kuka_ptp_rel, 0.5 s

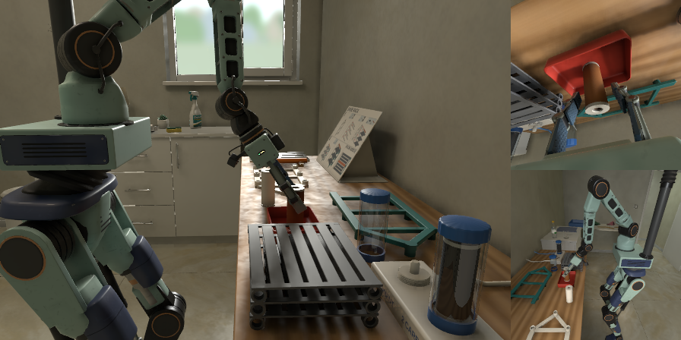R joints -34 45 -20 139 2 -33 26, 473 59 84, 56 -4 -83, 7 100 -1, 70. Torso joints 391. Base. Camera 351 -767 354, 2 97 -23, 100 -3 -1

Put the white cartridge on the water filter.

PTP_REL {A1 -9.23, A2 -16.31, A3 -5.08, A4 5.39, A5 3.75, A6 10.87, A7 -6.33}
